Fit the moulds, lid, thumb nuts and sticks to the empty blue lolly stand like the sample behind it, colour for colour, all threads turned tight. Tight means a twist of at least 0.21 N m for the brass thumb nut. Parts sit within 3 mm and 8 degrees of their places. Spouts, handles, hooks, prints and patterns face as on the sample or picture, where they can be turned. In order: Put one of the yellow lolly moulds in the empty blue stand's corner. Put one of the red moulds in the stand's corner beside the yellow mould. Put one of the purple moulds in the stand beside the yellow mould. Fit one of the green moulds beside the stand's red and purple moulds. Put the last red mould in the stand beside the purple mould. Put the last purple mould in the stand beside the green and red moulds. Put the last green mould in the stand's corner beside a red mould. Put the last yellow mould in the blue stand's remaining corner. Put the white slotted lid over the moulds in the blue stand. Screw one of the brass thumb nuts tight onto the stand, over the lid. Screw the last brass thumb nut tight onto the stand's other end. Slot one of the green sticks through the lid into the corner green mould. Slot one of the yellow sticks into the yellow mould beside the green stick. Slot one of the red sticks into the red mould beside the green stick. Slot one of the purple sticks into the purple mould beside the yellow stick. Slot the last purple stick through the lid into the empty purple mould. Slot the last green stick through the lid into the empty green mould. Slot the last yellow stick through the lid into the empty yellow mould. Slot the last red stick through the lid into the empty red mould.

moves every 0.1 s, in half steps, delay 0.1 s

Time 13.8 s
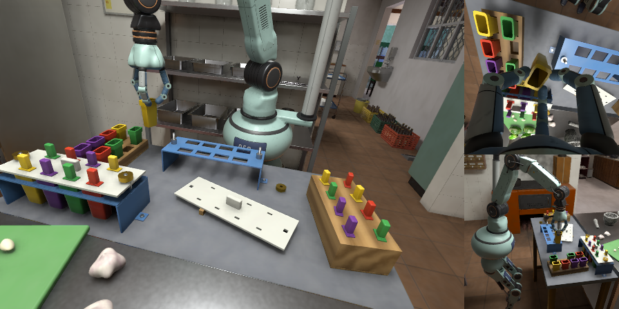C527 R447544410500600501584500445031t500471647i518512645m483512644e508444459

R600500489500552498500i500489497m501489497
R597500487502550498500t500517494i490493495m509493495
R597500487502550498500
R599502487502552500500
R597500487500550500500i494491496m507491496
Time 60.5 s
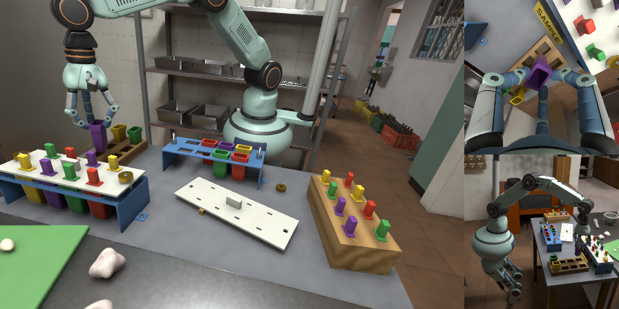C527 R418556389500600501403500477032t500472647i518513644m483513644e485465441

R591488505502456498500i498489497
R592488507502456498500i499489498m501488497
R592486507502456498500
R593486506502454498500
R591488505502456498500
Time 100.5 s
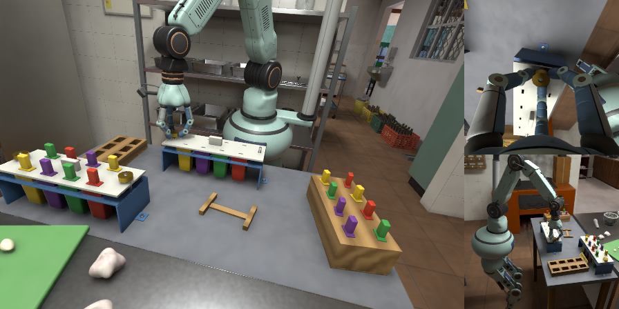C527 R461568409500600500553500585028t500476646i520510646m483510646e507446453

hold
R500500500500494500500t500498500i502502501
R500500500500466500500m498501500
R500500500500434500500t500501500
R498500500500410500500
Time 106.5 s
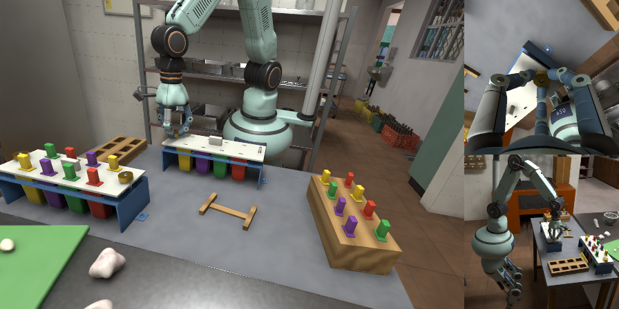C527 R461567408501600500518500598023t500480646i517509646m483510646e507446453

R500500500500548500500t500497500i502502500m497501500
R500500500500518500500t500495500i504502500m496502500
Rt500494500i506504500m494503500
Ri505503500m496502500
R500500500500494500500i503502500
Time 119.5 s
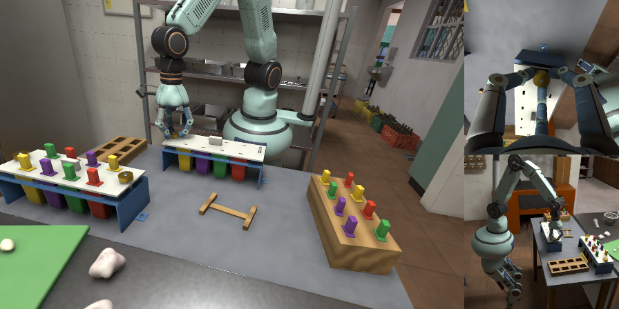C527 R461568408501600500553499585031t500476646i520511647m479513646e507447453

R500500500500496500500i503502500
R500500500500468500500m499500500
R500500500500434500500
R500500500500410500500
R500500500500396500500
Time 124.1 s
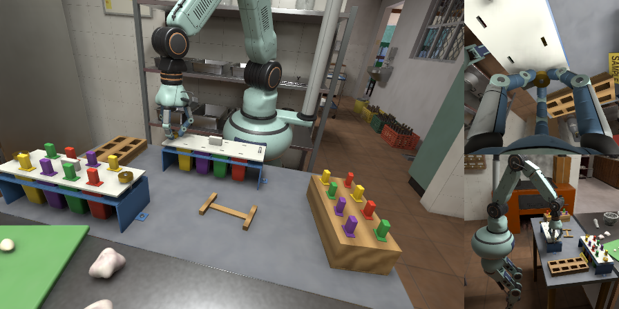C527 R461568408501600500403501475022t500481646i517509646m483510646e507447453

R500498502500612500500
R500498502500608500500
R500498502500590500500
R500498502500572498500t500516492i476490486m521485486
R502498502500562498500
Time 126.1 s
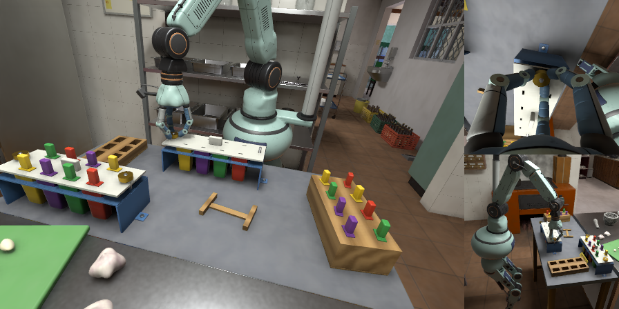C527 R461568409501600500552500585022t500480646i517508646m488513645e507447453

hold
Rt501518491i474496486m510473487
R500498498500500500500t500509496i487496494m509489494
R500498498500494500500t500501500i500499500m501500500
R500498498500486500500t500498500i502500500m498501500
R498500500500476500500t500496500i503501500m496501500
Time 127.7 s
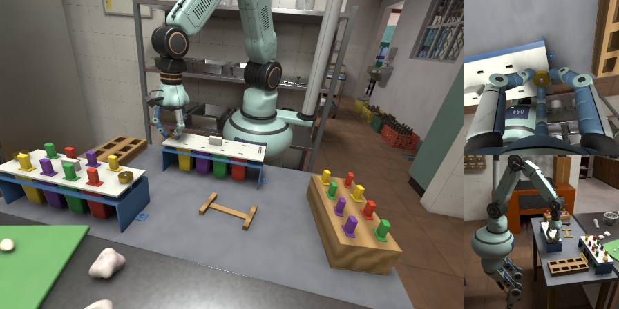C527 R461568408501600500441500581027t500479646i519511647m480511647e507447453

R500500502500508500500t500501500i498498499m501499500
R500500502500518500500t500507496i489493494m510495495
R500500500500526500500t500512494i481489491m516491491
R500500500500530500500t500513494i481490490m516490491
R500500500500530500500i482491491m514490492
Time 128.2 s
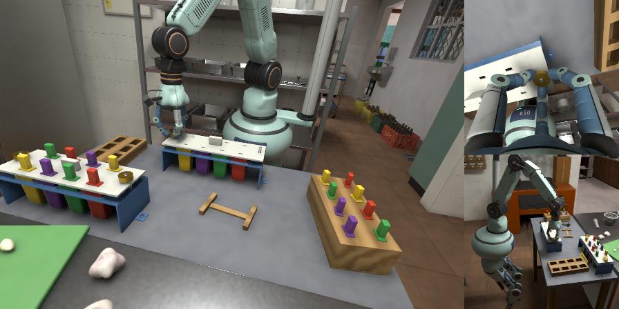C527 R461568409501600500453500589023t500481646i518509647m484511646e507447453

R500500500500528500500t500514493i479491489m515488491
R500500498500530500500t500516492i476491487m516485489
R500500498500530500500t500518491i474491486m517483488
R500498500500530500500i473492486m516481488
R498498500500530500500m515480488
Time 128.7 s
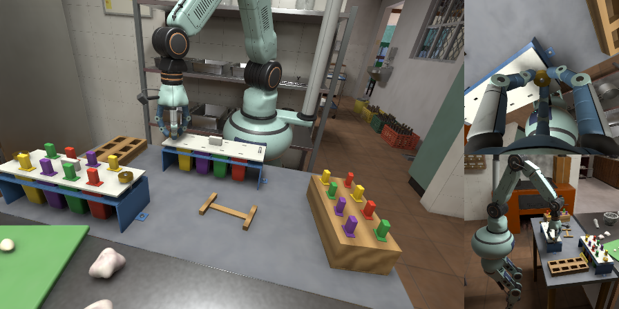C527 R461568409501600500479500598023t500481646i519506646m486514646e507447453

R498500500500530500500i472494486m514479488
R498500500500530500500i471496485m515483488
R498500502500530500500
R498500502502530500500
R500500502502530500500i472499487m518482487
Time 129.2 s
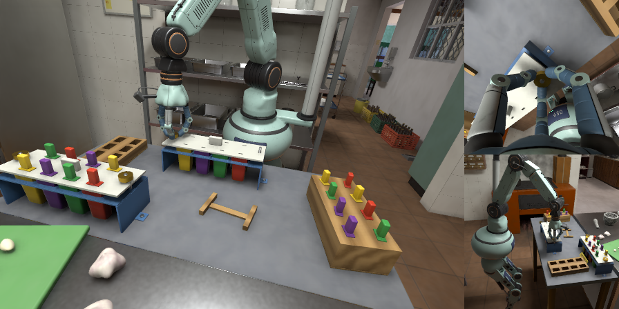C527 R460568408501600500508500600022t500482646i518504646m483511646e507447453

R502500502500530500500
R503498503500530500500t501516492i472502487m517480487
R503498503500530500500
R502500502500530500500t501516492i471504487m516477487
R502500502500532500500t501516492i470505487m515476487
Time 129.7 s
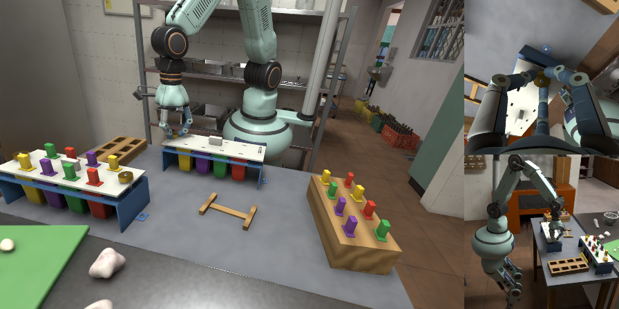C527 R460568408501600500531500595021t500482645i518503645m485514646e507447453

R503500503500532500500t501516492i470506487m514474486
R505500503500532500500t501516492m513472486
R504500501500524500500
hold
R506500499502504500500
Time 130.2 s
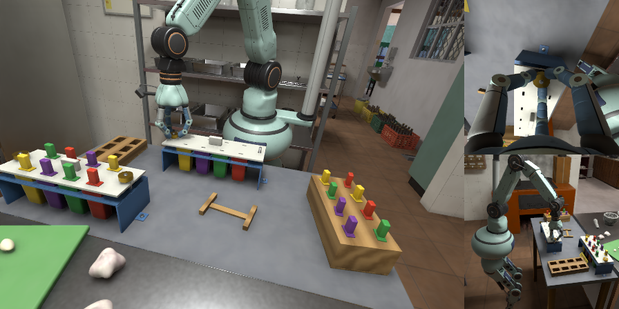C527 R460568409500600500552500585021t500482646i516504645m482512646e507447453

hold
hold
Rt500508496i485502495m510487494
Rt500499500i499500500m501500500
Rt500498500i502501500m498501500
Rt500496500i503503500m496501500
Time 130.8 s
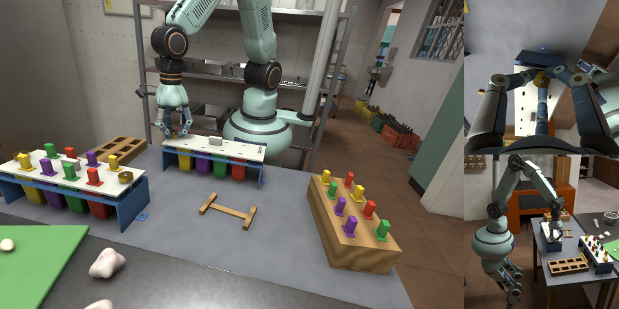C527 R460568408500600501553499585025t500480646i519503646m482513646e507447453

Rt500492500i507508500m491503500
Rt500491500i508509500m493502500
Ri506510500m496501500
Ri502505500
Ri499502500
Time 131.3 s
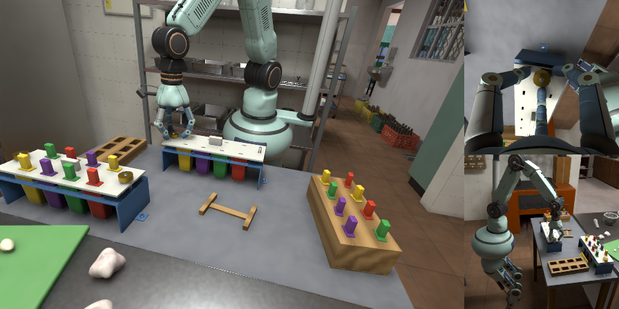C527 R461568408501600501553499585044t500470646i527515646m475515646e507447453

hold
hold
R500484502
R502466502500498500500
R516454499500486500500
R533452493500468498500
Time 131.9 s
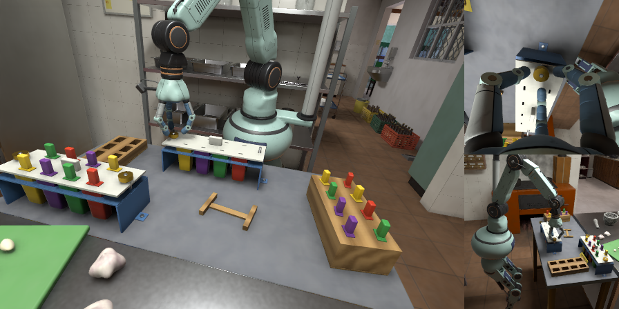C527 R462562408500600501550499587043t500470646i526515646m475515646e510444456

R559470489500444498500
R583492486500422500500
R593502484500412500500
R595504484500410498500
R597506485500408498500
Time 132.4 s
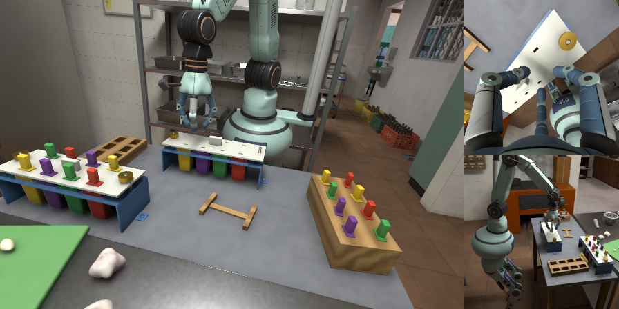C527 R483558404500600501482499598043t500470646i526515646m475515646e520441461

R595506486500410498500
R595506486500410498500
R597506483500408498500
R595506484500410498500
R597504483500408498500
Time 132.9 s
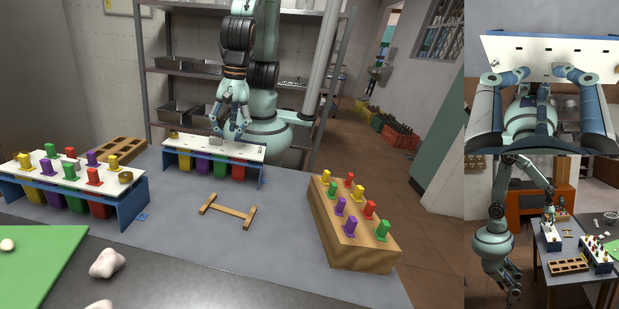C527 R509560400500600501414500551043t500470646i526515646m475515646e526439462

R597504485500410498500
R597506485500410498500
R595506484499410496500
R595506484499410496500
R597506483500408498500
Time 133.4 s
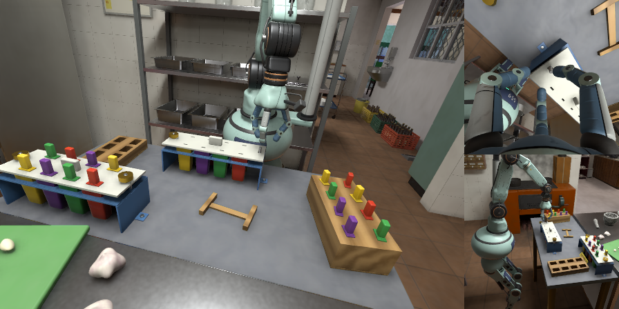C527 R535561396500600501405501468043t500470646i526515646m475515646e531440460

R597506483500410498500
R597506483500410498500
R597506483500408498500
R595508484500410498500
R589516485500416498500
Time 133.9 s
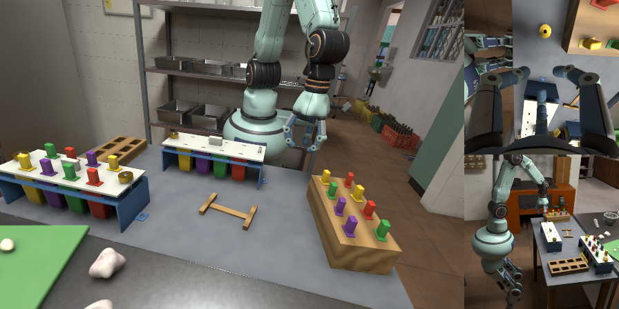C527 R561563391500600501462501408043t500470646i526515646m475515646e538443452

R569540489500434498500
R545564492500458498500
R522578495500480498500
R506580499
R500566500
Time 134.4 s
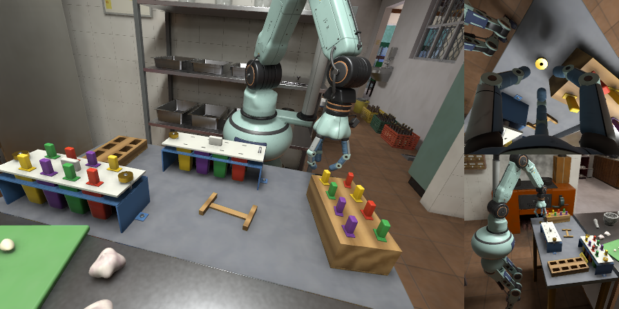C527 R571579389500600501497501400043t500470646i526515646m475515646e546450439

R500544500498500498500
R498522502
hold
R500500500
hold
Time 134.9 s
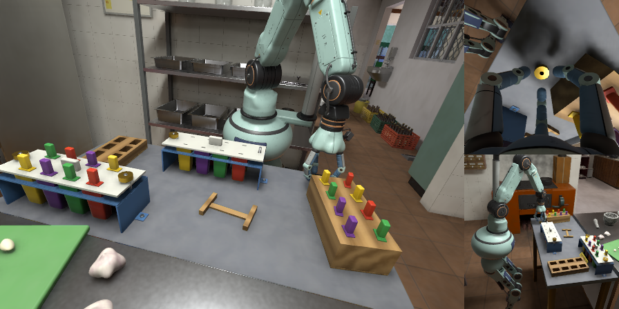C527 R571585390501600500497500400043t500470646i526515646m475515646e547453436

R500502500
R500512500
R500524500t500503500i496498500m504498500
R500530498
R498528498t500503500m504498500
R498518500t500503500i496498500m504498500
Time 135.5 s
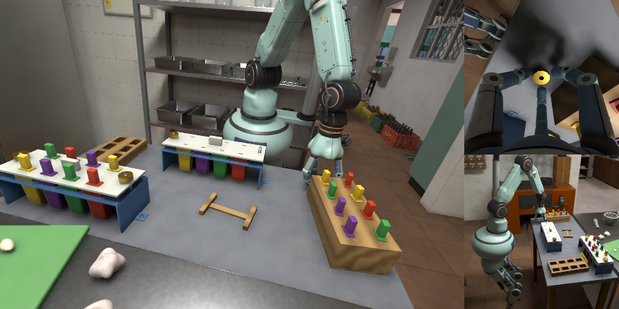C527 R571591389501600500497500400036t500473646i523513646m478513646e549456432

Rt500503500m504498500
Rt500503500i496498500m504497500
Rt500503501i496498500m504497500
Rt500503501i496498500m504497500
Rt500504500i501500500m501500500
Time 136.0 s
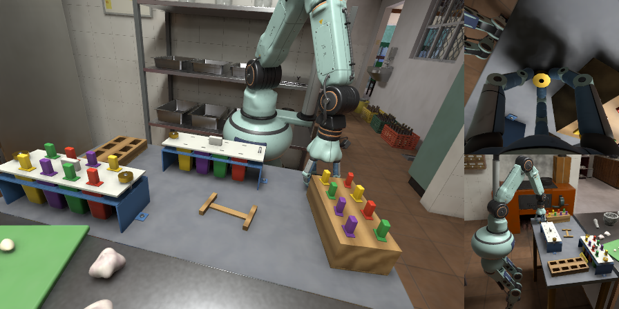C527 R571592390501600500496500400027t500477646i519511647m482510647e549456432

Rt500503499i496498498m504498498
Rt500508496i488493494m512493494
R500498500t500513493i480489489m519489489
R500484500t500515493i480489489m521488488
R498466500500494500500
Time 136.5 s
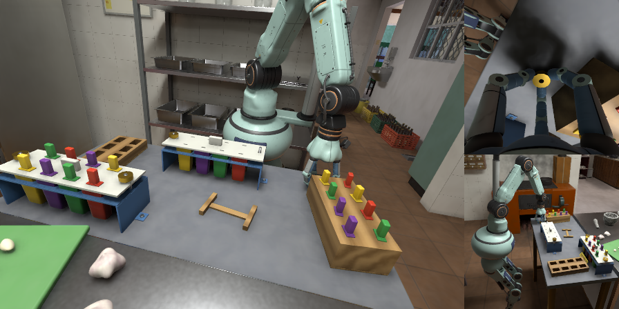C527 R571591390501600500497500400023t500480646i517509646m484509646e549455432

R484446501500472500500
R468436503500446500500
R456442503500424500500
R448452505500410500500
R446458504500404502500
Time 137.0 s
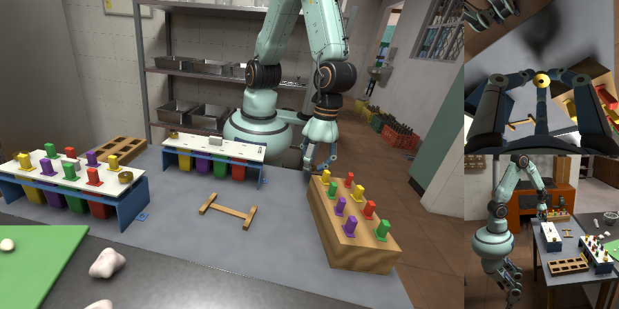C527 R564577390502600500540500409023t500480646i517509646m484509646e543449441

R446460504498402502500
R446460506498402500500
R444460506500400502500i480491490
R444460504500402502500
R446460504498400502500
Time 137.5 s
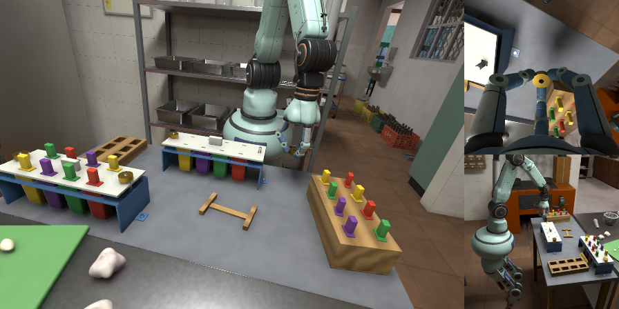C527 R547565392501600501599499485023t500480646i517509646m484509646e534442453

R446458504498402500500
R444458506500400500500
R446460504500402502500
R446462504498404502500
R452474504498414502500
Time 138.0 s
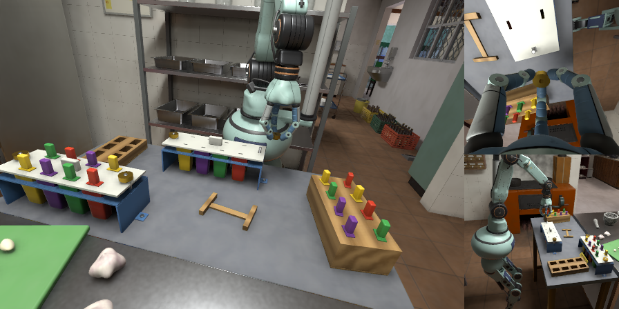C527 R534555393501600501579498562023t500480646i517509646m484509646e531439460

R460490505500428502500
R476510501500454500500
R490524500500480500500
R498520500i480492490m520488488
hold
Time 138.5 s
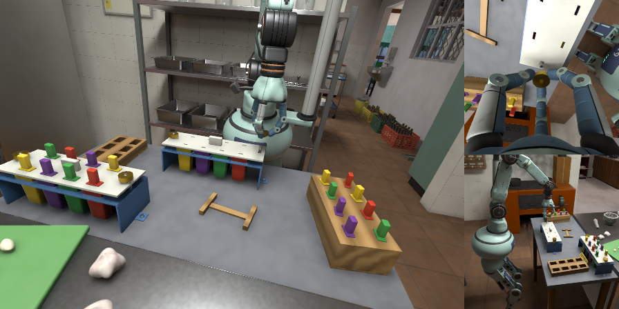C527 R527556394501600501544499590023t500480646i517509646m484509646e529439461

hold
hold
R498514500
R496528499
R496532499m521490488
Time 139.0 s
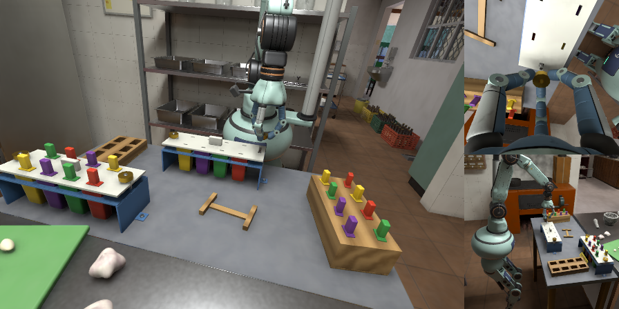C527 R526560394501600501544499590023t500480646i516510646m483508646e529440459

R498530498
R500522500
R502512502
R502506502
R500506500
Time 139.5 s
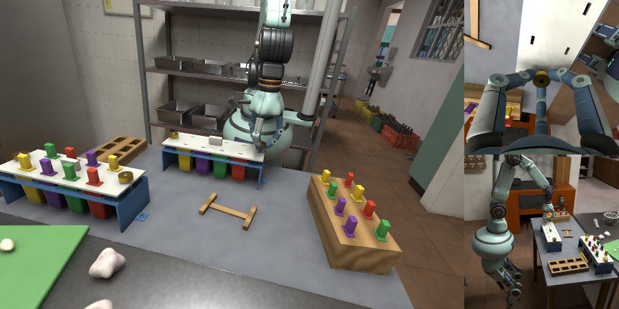C527 R526565394501600501544499590023t500480646i516510646m484509646e529441456

R500506500500498500500
R500502500
hold
hold
R500504500
R500508500
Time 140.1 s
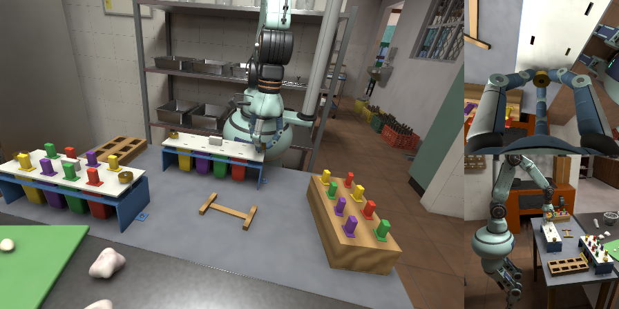C527 R526565394501600501543499590023t500480646i516510646m484509646e529441455

R500510500
R502510500500504500500
R502506500500524500500
R502502500500546500500
R502504500500574500500
